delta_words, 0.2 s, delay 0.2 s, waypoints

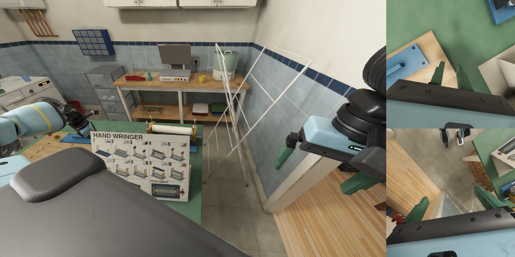R 247 248 145, 0 100 0, -89 0 46, 110. L -517 512 527, 24 94 23, 69 0 -73, 29. Base. Head 27 40. Camera 1441, 0 64 77, 100 0 0

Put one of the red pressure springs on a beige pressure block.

R right 0 tipright 1 L left 87 down 23 near 44 tipaway 5 ccw 16 tipright 3 B500500500 E500498
